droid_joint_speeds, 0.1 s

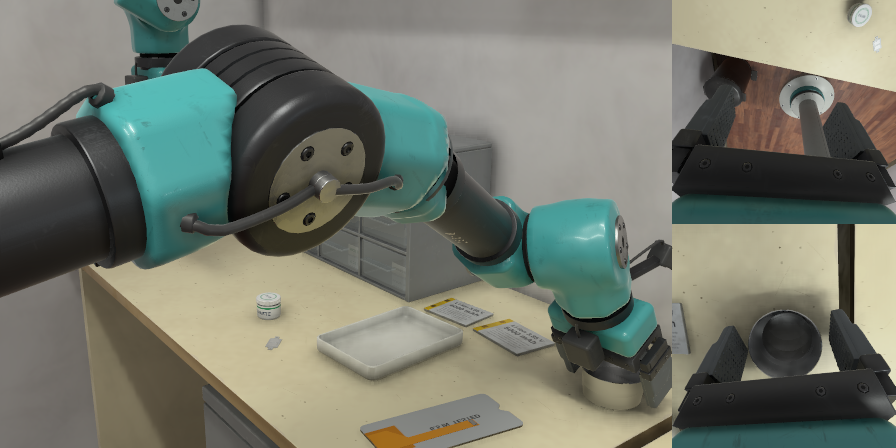R joints -3 74 50 -38 31 27, 930 -200 33, 50 0 -87, 1 -100 0, 87. L joints 1 36 87 -24 59 12, 673 352 237, 0 0 -100, 0 -100 0, 94. Camera 250 -584 414, 58 76 -28, 79 -61 -1

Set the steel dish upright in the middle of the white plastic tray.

[-0.01, 0.03, -0.08, 0.05, 0.05, -0.05, 0.33, 0.00, 0.00, 0.00, 0.00, 0.00, 0.00, 0.00]
